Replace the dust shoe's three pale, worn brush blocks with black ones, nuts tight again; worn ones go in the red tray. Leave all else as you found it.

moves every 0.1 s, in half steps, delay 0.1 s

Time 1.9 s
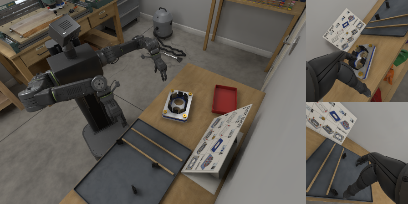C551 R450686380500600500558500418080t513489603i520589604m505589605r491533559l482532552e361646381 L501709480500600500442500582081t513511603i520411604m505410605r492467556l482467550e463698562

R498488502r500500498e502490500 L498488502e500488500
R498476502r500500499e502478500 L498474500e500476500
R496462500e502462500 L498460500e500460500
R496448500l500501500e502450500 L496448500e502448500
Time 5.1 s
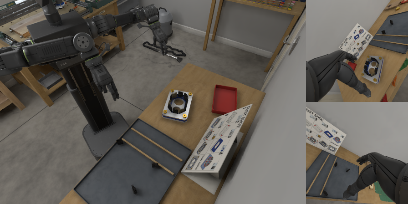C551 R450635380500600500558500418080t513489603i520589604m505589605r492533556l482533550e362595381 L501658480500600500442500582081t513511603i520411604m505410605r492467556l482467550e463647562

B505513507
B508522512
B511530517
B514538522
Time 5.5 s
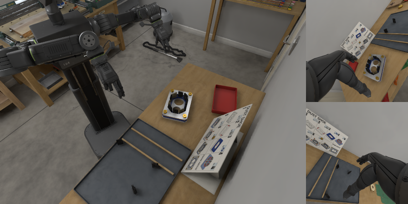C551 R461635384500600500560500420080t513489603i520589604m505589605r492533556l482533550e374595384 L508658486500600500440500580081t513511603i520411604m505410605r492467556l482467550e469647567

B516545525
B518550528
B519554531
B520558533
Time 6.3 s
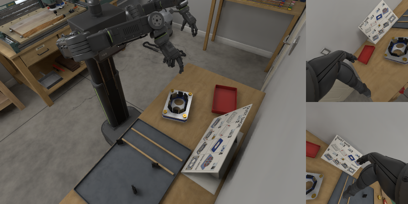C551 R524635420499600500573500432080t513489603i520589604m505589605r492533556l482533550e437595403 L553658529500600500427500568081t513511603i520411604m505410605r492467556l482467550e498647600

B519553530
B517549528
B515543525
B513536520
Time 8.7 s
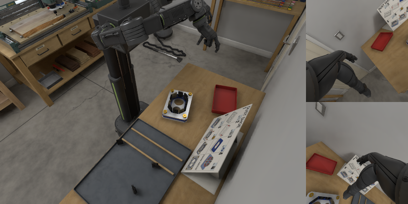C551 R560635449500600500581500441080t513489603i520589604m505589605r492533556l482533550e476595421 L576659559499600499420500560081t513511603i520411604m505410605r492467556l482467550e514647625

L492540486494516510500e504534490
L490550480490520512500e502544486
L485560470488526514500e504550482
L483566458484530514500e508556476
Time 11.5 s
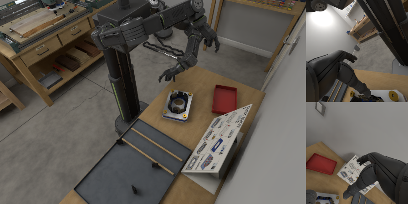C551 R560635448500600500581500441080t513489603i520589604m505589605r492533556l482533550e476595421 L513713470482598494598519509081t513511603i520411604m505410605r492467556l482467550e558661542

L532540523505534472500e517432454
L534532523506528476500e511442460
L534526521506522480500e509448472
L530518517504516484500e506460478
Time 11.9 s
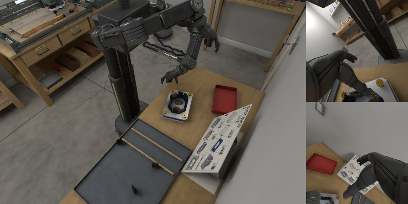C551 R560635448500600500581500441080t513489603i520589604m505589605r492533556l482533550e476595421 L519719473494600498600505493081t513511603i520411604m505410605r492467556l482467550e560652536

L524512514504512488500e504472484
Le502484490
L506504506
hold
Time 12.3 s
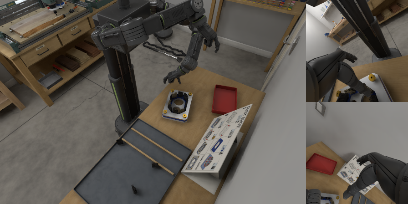C551 R560635448500600500581500441080t513489603i520589604m505589605r492533556l482533550e476595421 L522721475499600500599501488081t513511603i520411604m505410605r492467556l482467550e561648535

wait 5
L496498502
hold
hold
hold
L498498500
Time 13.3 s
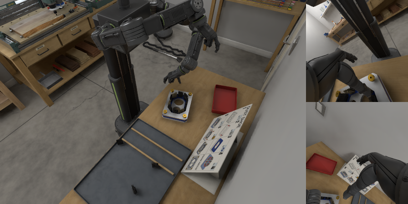C551 R560635448500600500581500441080t513489603i520589604m505589605r492533556l482533550e476595421 L522721475500600500599501488081t513511603i520411604m505410605r492467556l482467550e561648535

R498502502502500500500
R498508510510504498500
R498518520524508496500e500508492
R501532534542516493500e498512488
R501542548560522491500e496518482
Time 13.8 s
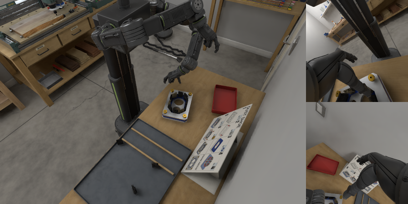C551 R560637451502600510579505439080t513489603i520589604m505589605r492533556l482533550e476596421 L522721475499600500599501488081t513511603i520411604m505410605r492467556l482467550e561648534

R499550564578532493500e494526478
R497552576596544494500e491532472
R496550584616558500500e489536468
R494542588632572509500e485542464
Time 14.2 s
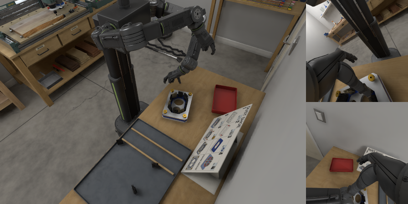C551 R561645463511585551566532432080t513489603i520589604m505589605r492533556l482533550e475600417 L522721475500600500599501488081t513511603i520411604m505410605r492467556l482467550e561648534

R494532584648588521500e483546462
R495522574661602535500e481554460
R499514554673614551500e477556458
R503512528681624567500e475562458
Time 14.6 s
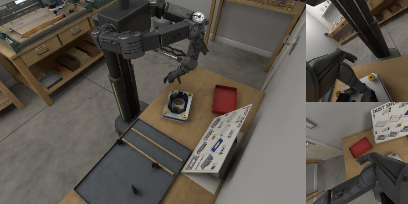C551 R562648477540528587527587459080t513489603i520589604m505589605r492533556l482533550e472606411 L522721475500600500599501488081t513511603i520411604m505410605r492467556l482467550e561648534

R506518496690630582500e471564459
R507534462696636594500
R505556432700638604500
R494584408702642608500
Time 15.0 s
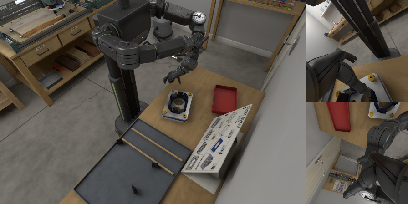C551 R565650473590488542486583554080t513489603i520589604m505589605r492533556l482533550e467615405 L522721475500600500599501488081t513511603i520411604m505410605r492467556l482467550e561648534

R478614392702642608500e459576465
R458640383698646604500e457570469
R434660381688648596500e455566473 Le500500498
R410670388676650587500e456558475
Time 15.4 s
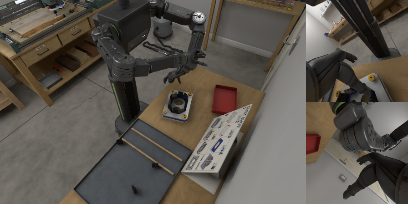C551 R561671453589538476529492595080t513489603i520589604m505589605r492533556l482533550e461625400 L522721475500600500599501488081t513511603i520411604m505410605r492467556l482467550e561648534

R386674396657650577500e458554481
R368668406637650567500e460548485
R354656421615646558500e462540487
R349640435593640550500e464538489
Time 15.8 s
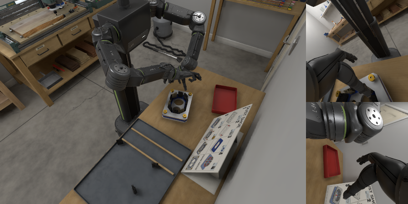C551 R542698438540588476591465522080t513489603i520589604m505589605r492533556l482533550e453633397 L522721475500600500599500488081t513511603i520411604m505410605r492467556l482467550e561647534

R349620449573628545500e470532493
R357598459553612537500e472530495
R373576468537594531500e480520496
R396556478524576526500e484516496
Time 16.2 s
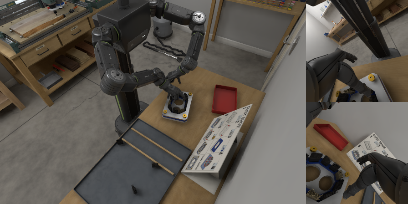C551 R519716431510599494588489454080t513489603i520589604m505589605r492533556l482533550e448638395 L522721475500600500599500488081t513511603i520411604m505410605r492467556l482467550e561647534

R422538485516556520500e490510498
R450522493508536512500e496508500
R472512499
R488504500
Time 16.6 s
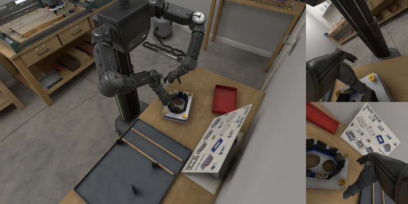C551 R508721429501600500574499433080t513489603i520589604m505589605r492533556l482533550e446640395 L522721475500600500599500488081t513511603i520411604m505410605r492467556l482467550e561647534

R496500502500502502500
hold
hold
hold
R498512502t500504501i500493501m500496500 L498514502t500496501i500507501m500504500
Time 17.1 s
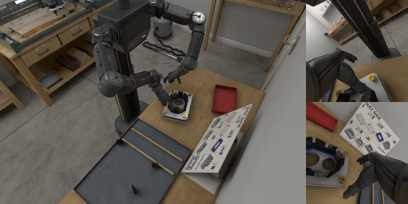C551 R508721429500600500574500433080t513489603i520589604m505589605r492533556l482533550e446640395 L522721475500600500599500488081t513511603i520411604m505410605r492467556l482467550e561647534

R498528502t500509501i500488501m500491500 L498528502t500491501i500512501m500509500
R498548502t500511501i500486500m500488500 L498548502t500489501i500514500m500512500
R500558502t500513500i500489500m500488500e514534510 L498558502t500487500i500511500m500512500
R498558502t500512500i500488500m500488500e514532510 L498558502t500488500i500512500m500512500
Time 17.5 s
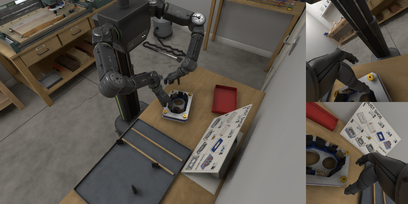C551 R508726429500600500574500433064t513500605i520575605m505579605r492533556l482533550e447644396 L522725475499600500599501488065t513500605i520425605m505421605r492467556l482467550e560651533

R498550502t500512500i500489500m500488500 L498550502t500488500i500511500m500512500
R498532502t500511500i500495500m500489500 L498532502t500489500i500505500m500511500
R498518502t500504500i500496500m500495500 Lt500496500i500504500m500505500
Rt500503500m500496500 Lt500497500m500504500
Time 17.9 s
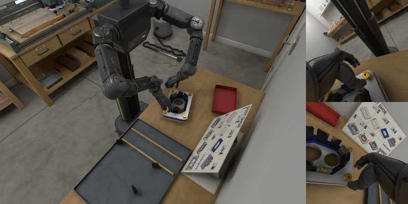C551 R508733429500600500574500433038t513514605i520564605m505564605r492533556l482533550e449647397 L522733475499600501599501488038t513486605i520436605m505436605r492467556l482467550e558655532

Lm500501500
Rt500509499i500495499m500495499r500500498l500500498 Lt500492499i500504499m500505499r500499498l500500499
Rt500501500i500499500m500499500r500500499l500500499 Lt500499500i500501500m500501500r500499500
Ri500501500m500501500 Li500499500
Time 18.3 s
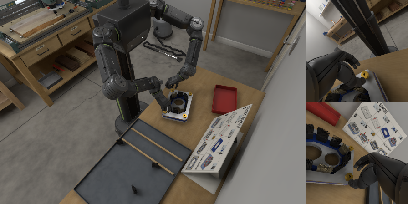C551 R508734429500600500574500433029t513519604i520560605m505560605r492533555l482533549e449647397 L522733475500600500599501488030t513482604i520440605m505439605r492466555l482467550e558655532

Rt500497500l500500501 Lt500502500
R498498502t500499500 L500500504m500499500l500500501
R496498504
hold
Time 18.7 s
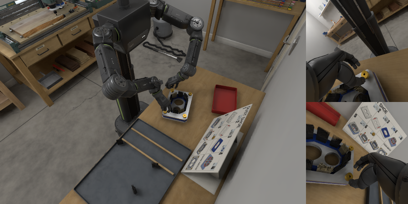C551 R508733429500600500574500433033t513516604i520562605m505562605r492533555l482533550e449647397 L522733475500600500599500488033t513483604i520438605m505438605r492466556l482467550e558655533

hold
R498498502
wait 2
R500498502e488514500
Re462540501
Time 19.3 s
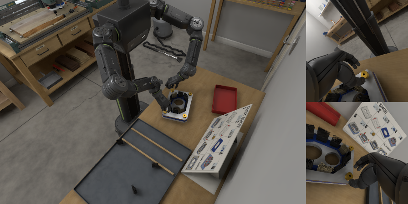C551 R508733429500600500574500433033t513516604i520562605m505562605r492533555l482533550e449648397 L522733475500600500599500488033t513483604i520438605m505438605r492466556l482467550e558655533

Re442564505
Re428580511
Re426582517
Re428584525
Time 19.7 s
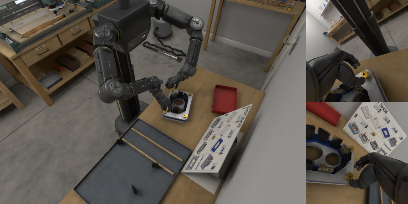C551 R508733429499600500574501433033t513516604i520562605m505562605r492533555l482533550e439658398 L522733475500600500599500488033t513483604i520438605m505438605r492466556l482467550e558655533

Re433582531 L500498502
R498500500e437582539
Re441580545
Re443580553
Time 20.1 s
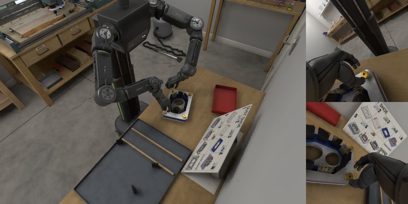C551 R508733429499600500574501433033t513516604i520562605m505562605r492533555l482533550e429671404 L522733475500600500599500488033t513483604i520438605m505438605r492466556l482467550e558655533

Re449574555
hold
hold
R498500500
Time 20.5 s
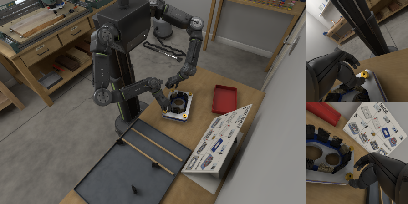C551 R508733429500600500574501433033t513516604i520562605m505562605r492533555l482533550e423680410 L522733475500600500599500488033t513483604i520438605m505438605r492466556l482467550e558655533

hold
hold
hold
R498514504i500501500 L498514502498500498500t500501500
R498528504 L498528502
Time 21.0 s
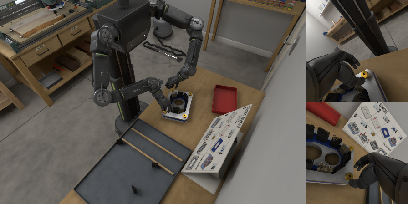C551 R508734429500600500574500433033t513516604i520562605m505562605r492533555l482533550e423680411 L522734475500600500599500488033t513483604i520438605m505438605r492466556l482467550e558655533

R498536504 L498538502
R498534502 L498536504
R498528502 L498528504
R498520502t500503500i500498500m500497500 L498520502t500497500i500502500m500503500
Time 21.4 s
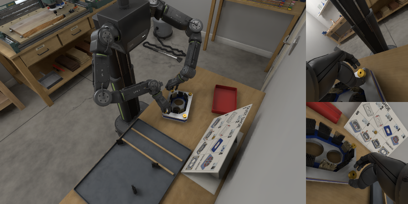C551 R508739429500600500574500433033t513516604i520563605m505562605r492533555l482533550e423682412 L522739475500600500599500488034t513484604i520438605m505438605r492466556l482467550e557659532

Rt500505500i500495500m500495500 Lt500495500i500504500m500505500
Rt500505500m500495500 Li500504500m500505500
Rt500504500i500495500m500495500 Lt500496500i500504500m500505500
R498500502500496498500t500504500i500495500m500495500 L498500502500498500500t500496500i500504500m500505500
